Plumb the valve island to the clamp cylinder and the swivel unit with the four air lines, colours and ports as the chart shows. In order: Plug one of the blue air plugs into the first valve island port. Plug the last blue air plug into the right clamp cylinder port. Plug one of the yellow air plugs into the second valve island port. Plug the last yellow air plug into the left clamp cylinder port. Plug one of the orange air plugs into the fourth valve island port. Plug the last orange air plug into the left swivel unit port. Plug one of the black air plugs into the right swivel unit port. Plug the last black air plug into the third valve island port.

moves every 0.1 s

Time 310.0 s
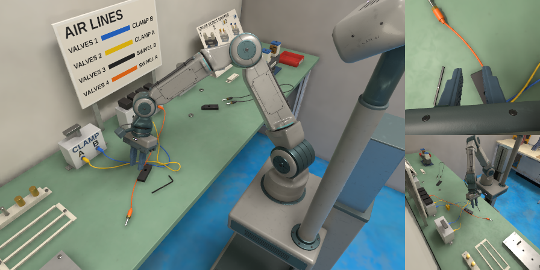C542 R444680405481593469415500552026e535591447

R494506441499473500500
R496506445499475500500
R497505454499478500500
R498504467500484501500
R498503479500490501500
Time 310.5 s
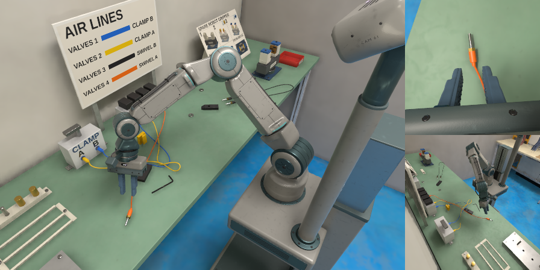C542 R442683381494593464401499516026e519600443

R499501489500494500500
hold
R500500499
hold
hold
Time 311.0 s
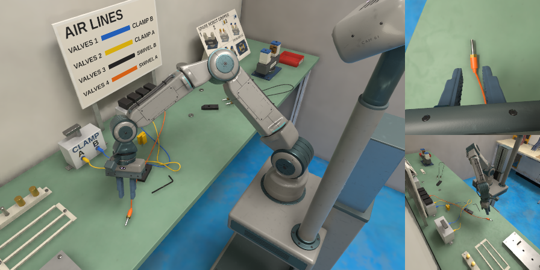C542 R442683379495593463401500512026e517601441

R500507499
R499516498
R498525496500499500500
R498531494
R499530494e487516502
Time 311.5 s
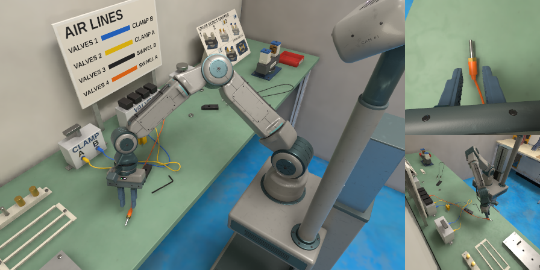C542 R441695377496593463401500511026e513605441

R499526495e489514502
R499519497e492509500
R500512498e495505499
R500506499e498502499
Re500500500
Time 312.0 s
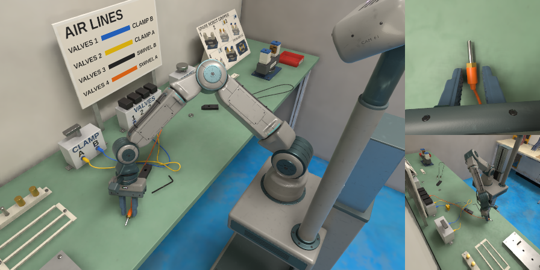C542 R441703375495593463401500511026e509610441

hold
R500499500499500500474
hold
R500500500500500500500
hold
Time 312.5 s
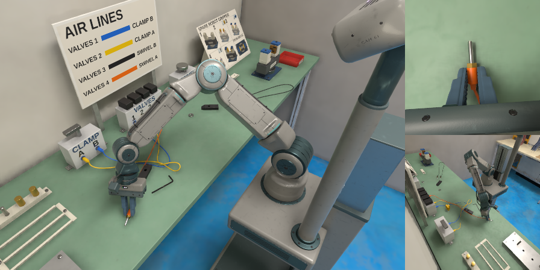C542 R441702375495593463401500511013e509610442

R500499500
R500494502
R501488503
R501478504
R501471505
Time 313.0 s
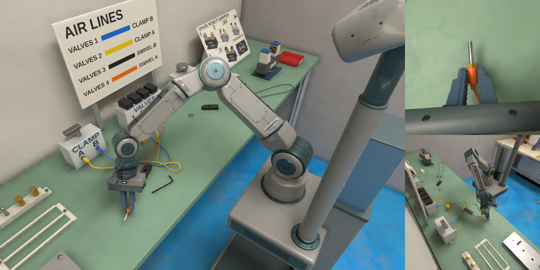C542 R441695376495593463401499511013e511608442

R501470505
R501475505
R500482503
R500490502
R500495501
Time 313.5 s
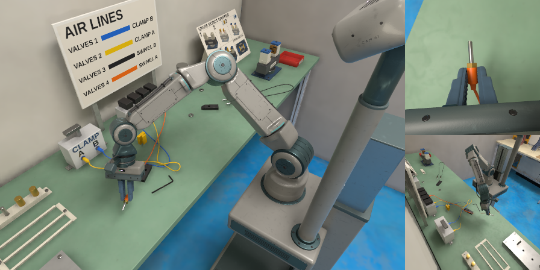C542 R441685378495593463401500511013e516603442

hold
hold
hold
R500491501500503500500
R500480503500508500500
R501463505500514500500
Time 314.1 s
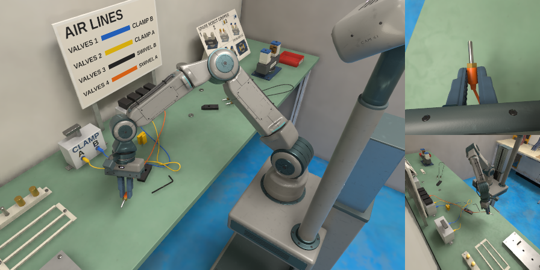C542 R441681379493593463401500517013e518600442

R502449508500520500500
R504442514500524500500
R506443521500525500500
R509448530500525500500
R512454538500525500500
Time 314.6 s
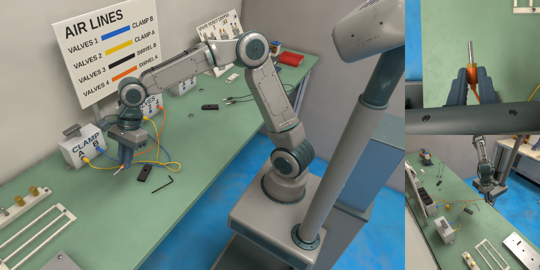C542 R444652389478593470418499557013e539583434

R515463546500523500500
R518472553500521499500
R519483557500518499500e535488492
R520491558500516500500e530491493
R521496559500514500500
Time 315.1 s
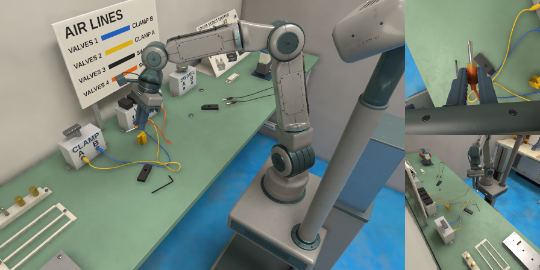C542 R453639417469593479445500583013e559574428

R522499559501513499500
R521500560501513499500
R521500560500513500500
R522500560500513500500
R522500560500513500500
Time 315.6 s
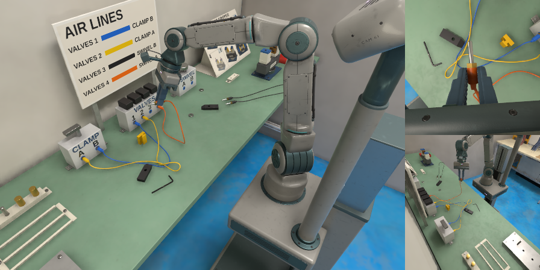C542 R465638450465593488467500594013e567572425

R521500560500512499500
R521500560500513499500
R521502559501513500500
R521503559501513500500e506505521
R522507559500514500500e506507525
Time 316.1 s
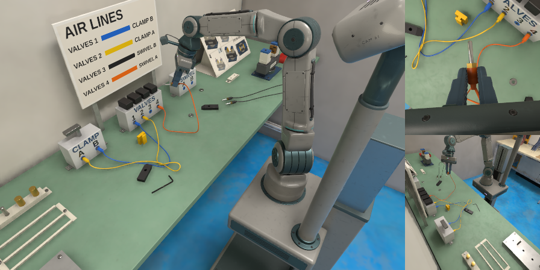C542 R477639482463593497490500600013e570574434

R522511559500515500500e504508525
R520516557501515500500
R520521556501515500500
R519528553500516500500
R518533550500516500500
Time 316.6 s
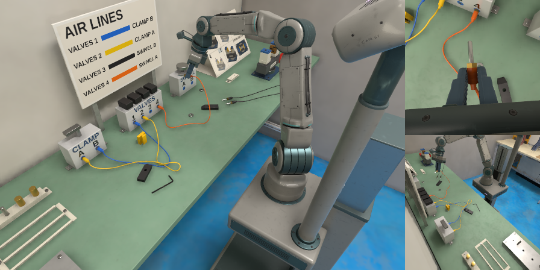C542 R488649513464593506519501598013e571580448

R516539546501516500500
R515543542501516500500
R515546540501515500500
R513547538500515500500
R510547536500514500500
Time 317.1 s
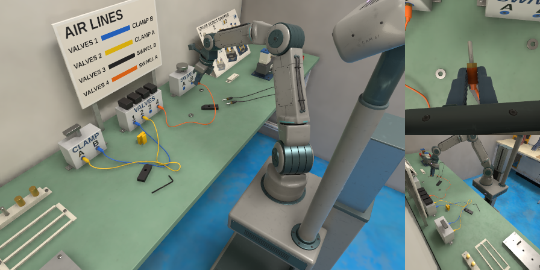C542 R497673536468593516546501589013e569589462

R505545533501512500500
R497539527501508500500
R490532520501505500500
R489523513
R491513506
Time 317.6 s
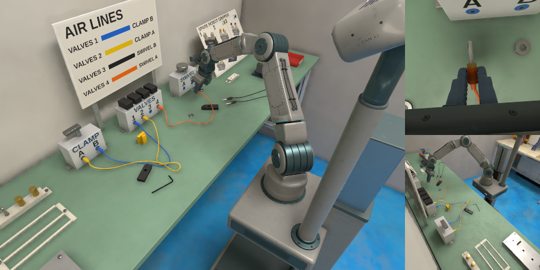C542 R496693549471593521558500581013e562600474

R496505502
hold
hold
hold
R499500500
hold
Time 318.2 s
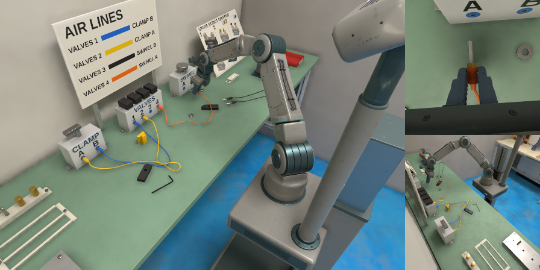C542 R494694550470593521558500581013e561601475

R497500503
R494501507
R490503511499501500500
R487504513499501499500e491516511
R486503512
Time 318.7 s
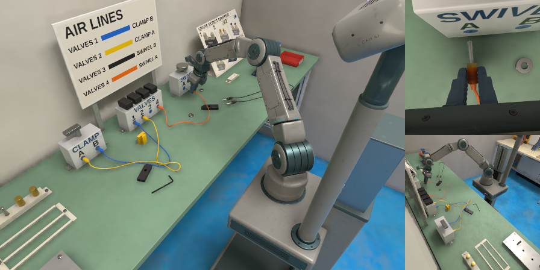C542 R490695555471594521559500581013e558606478

R488501510
R489500508
R488500508
R487499508
R486499509
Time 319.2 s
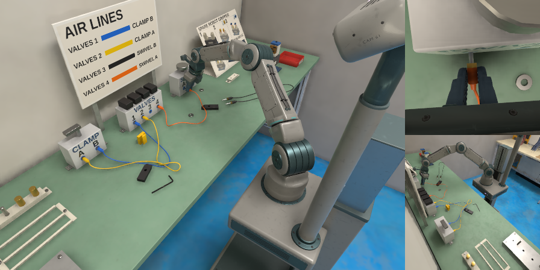C542 R485696559473594520559500581013e553613481

R486499510
R485498509
R487498508
hold
R493498503
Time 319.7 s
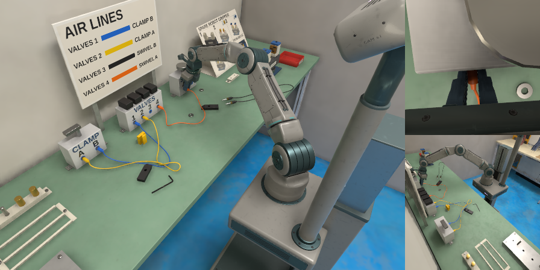C542 R482696561474595519559500581013e549617483

R496498501
R498498500
R500498498
R501498497
R501498498
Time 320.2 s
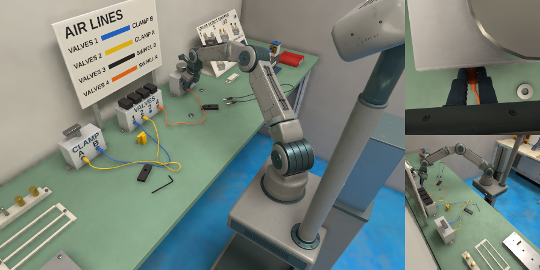C542 R482696561472594521559500580013e551615482

hold
hold
R500498497500499500514
hold
hold
hold
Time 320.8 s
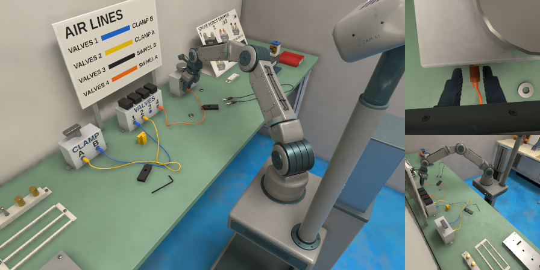C542 R482695560472594521559500581027e551614482

R503496499
R506487496
R516477492500497501500
R530468488500491501500
R542469488500483500500
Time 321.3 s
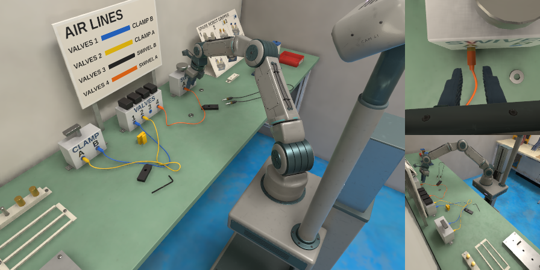C542 R489687557470593519554500584027e559606479

R549480490500474500500
R554492493499469500500
R558497493499468500500
R559500492500468500500
R560503492499468501500e546512505
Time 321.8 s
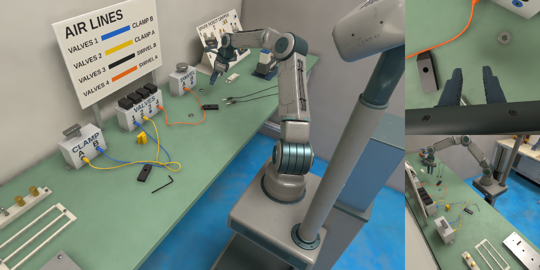C542 R518681553464593502503499600027e584603478

R558505493499471501500
R551506495499475500500
R537505495499481500500
R524504497499488500500
R514503498500493500500
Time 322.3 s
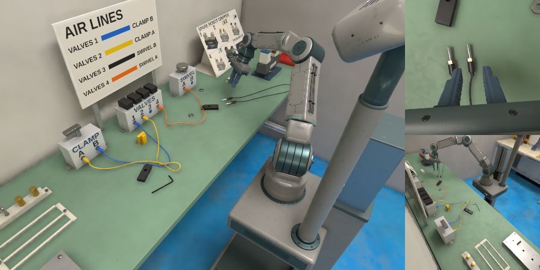C542 R542683550465593486463500593027e599609480

R505501499
hold
hold
hold
R498507500
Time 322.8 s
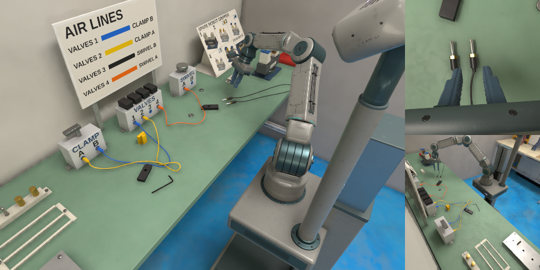C542 R543683549465593486460499592027e599609480

R496516499
R495526498
R494531498500499500500
R494531498
R495527499
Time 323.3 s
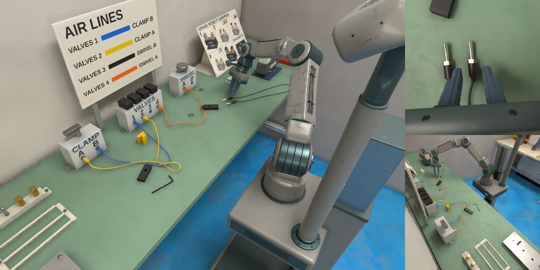C542 R540697549465593485459500591027e599614483

R496520498
R497513499
R499506499
hold
hold
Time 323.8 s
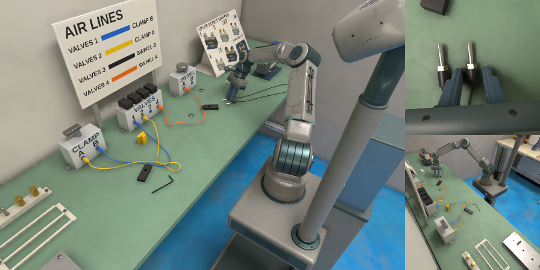C542 R539703548465593485460499591027e599616485

R500500500500500500473
hold
hold
hold
R500499501
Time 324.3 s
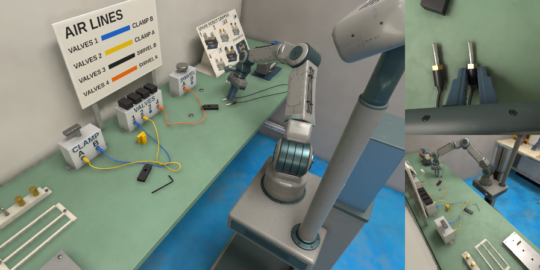C542 R539703548465593485460499591013e599616485

R501491502
R501483505
R498477515
R494478523
R493484521
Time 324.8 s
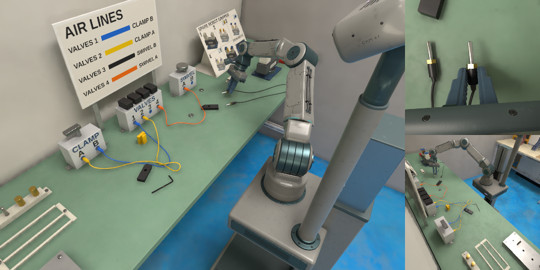C542 R539694554465593485459499591013e595617486

R495491514
R498496507
hold
hold
hold
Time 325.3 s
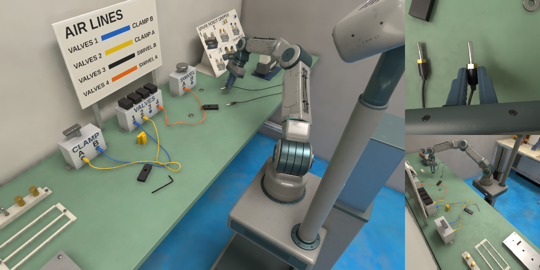C542 R537692558465593485460499591013e592619488

R496497501500504500500
R491494501500510500500
R483491501500518499500
R478488501501525499500
R474487502501528499500e488480488
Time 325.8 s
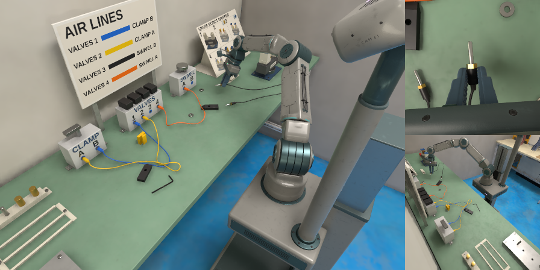C542 R529688559464593497489499599013e589613485

R474489502500530499500
R473493503500530499500
R472496502500530499500
R470501503500530499500
R469508505500528499500
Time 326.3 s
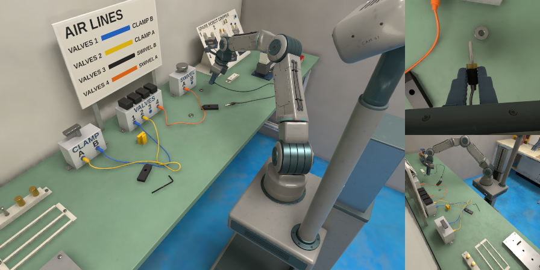C542 R514686561469594515544500590013e577605479

R470517508500520499500
R475522510500512500500
R483519510500506500500
R490512506
R495505502
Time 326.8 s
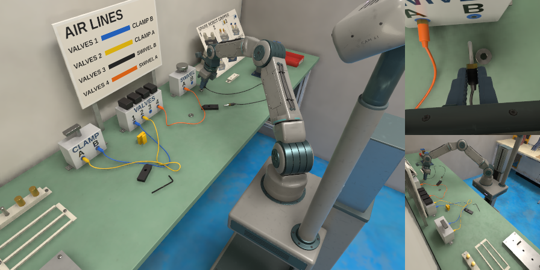C542 R504695565473594520558500581013e564610482

hold
hold
hold
hold
hold
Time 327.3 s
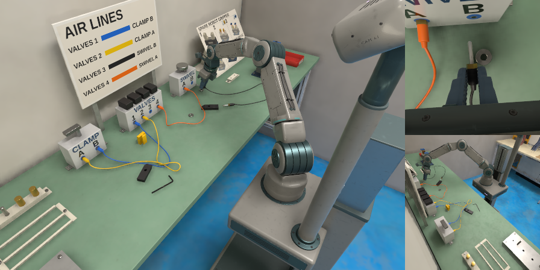C542 R504695565473594520558500581013e564611483

hold
hold
hold
hold
hold
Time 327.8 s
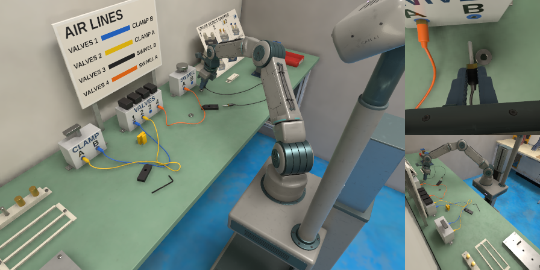C542 R504695565473594520558500581013e564611483

hold
hold
hold
hold
hold
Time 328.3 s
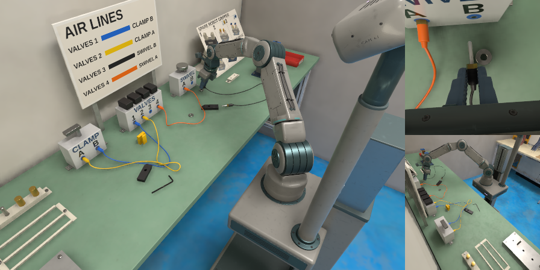C542 R504695565473594520558500581013e564611483

hold
hold
hold
hold
hold
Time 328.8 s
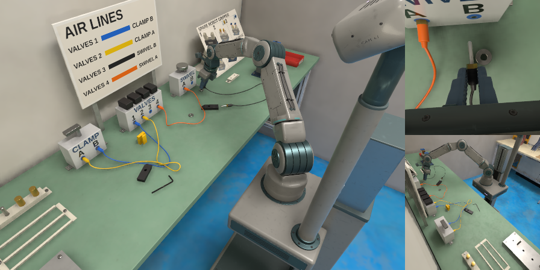C542 R504695565473594520558500581013e564611483

hold
hold
hold
hold
hold
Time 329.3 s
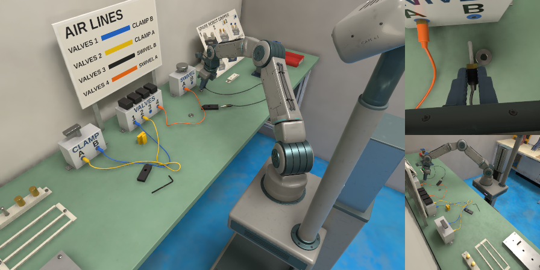C542 R504695565473594520558500581013e564611483

hold
hold
hold
hold
hold
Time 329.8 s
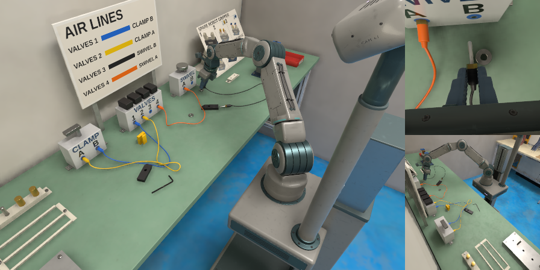C542 R504695565473594520558500581013e564611483

R496500505
R492501510500501500500
R489503513
R488502512500501500500
R488500511
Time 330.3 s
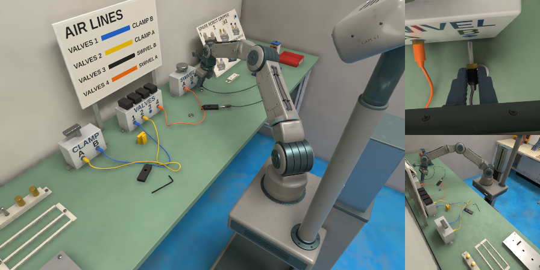C542 R499696570473594520559500581013e560617486

R488500508
R489500508
R487498509
R488498509
R487498509
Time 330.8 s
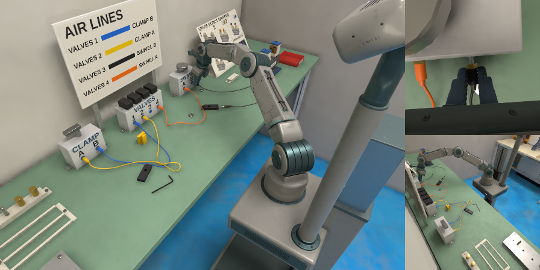C542 R495696574474595518559500581013e554624488

R487498509
R485498510
R488498508
hold
R495498503
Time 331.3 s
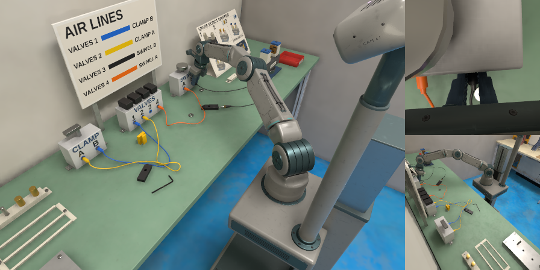C542 R492696575475595518559500581013e551629489

R497498501
R499498499
R501498498
hold
R501497498
hold
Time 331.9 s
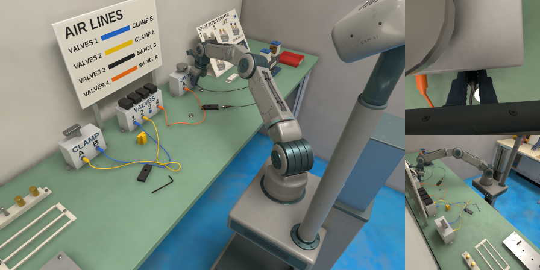C542 R492696575473594520559500580013e552626489

hold
R501497497500500500514
R501497498
hold
R501500500
R503497498
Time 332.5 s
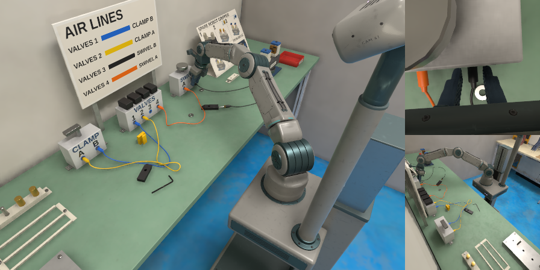C542 R493696575474594520560500580027e553625488

R505488495
R513477489500497501500
R523469481500494501500
R534469471500488501500
R540479462500481500500e549460480
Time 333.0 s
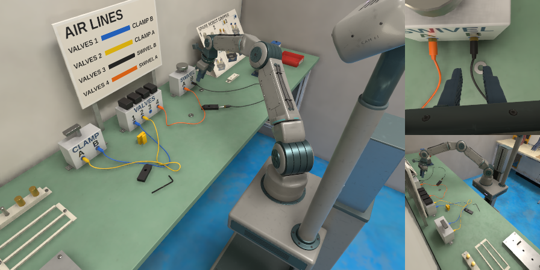C542 R503684567471594518551500586027e564610482

R544490458500477501500e552467479
R545496456500476501500e550473478
R545500455499476501500
R545503455499477501500
R541505459499479501500
